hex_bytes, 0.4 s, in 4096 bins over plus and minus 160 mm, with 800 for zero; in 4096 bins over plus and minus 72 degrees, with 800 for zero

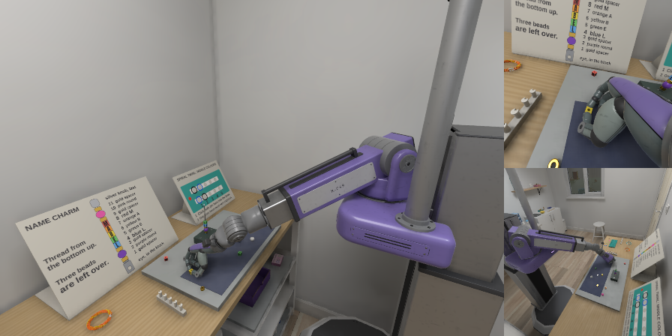R -206 581 653, -30 89 -34, -74 0 67, 0, tips 18 35 104, 19 58 104, 6 35 82, -8 30 74, -18 32 66. Camera 1398, 0 30 95, 100 0 0

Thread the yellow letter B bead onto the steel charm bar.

82980A7A17E07FF840FFF8008008008008008008008008008008008008047FD7F4
